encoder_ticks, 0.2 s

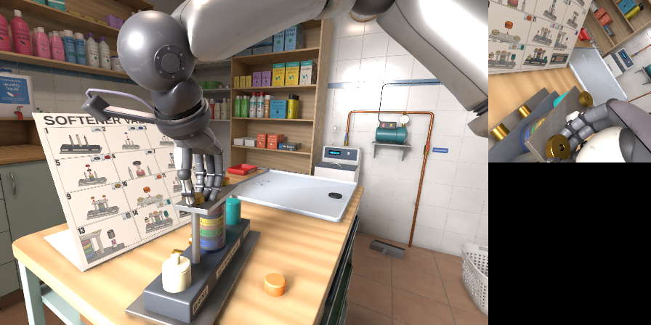R joints 141 10 45 101 -65 -87 139, 464 -66 151, 0 0 -100, 25 -97 0, 18, tips 13 23 104, 17 56 105, 3 52 105, -10 49 103. Torso joints 725. Base. Camera 229 191 271, 50 -84 -19, -86 -52 3
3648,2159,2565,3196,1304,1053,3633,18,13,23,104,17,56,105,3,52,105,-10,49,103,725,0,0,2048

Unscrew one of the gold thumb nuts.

3692,2280,2577,3361,1104,1209,3402,3,15,46,97,17,43,101,3,47,103,-10,49,103,726,0,0,2048
